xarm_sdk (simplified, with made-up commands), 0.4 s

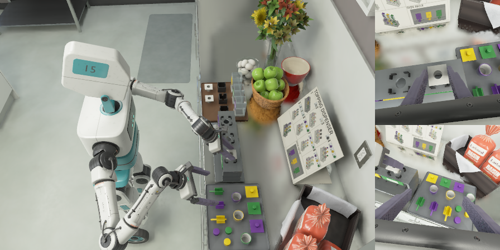R 496 -329 1145, 71 14 -69, 20 -98 0, 128. L 611 -117 1075, 57 -1 -82, -1 -100 0, 48. Base. Camera 435 -870 2283, -2 61 -79, 100 -2 -4
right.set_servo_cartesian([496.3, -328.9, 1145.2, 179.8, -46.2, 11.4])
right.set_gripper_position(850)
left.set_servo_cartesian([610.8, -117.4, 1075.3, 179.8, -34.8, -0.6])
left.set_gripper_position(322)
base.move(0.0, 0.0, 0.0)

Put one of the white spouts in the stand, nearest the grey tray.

right.set_servo_cartesian([496.2, -329.0, 1145.2, 179.8, -46.2, 11.4])
left.set_servo_cartesian([608.7, -118.1, 1070.7, 179.8, -34.8, -0.6])
left.set_gripper_position(256)
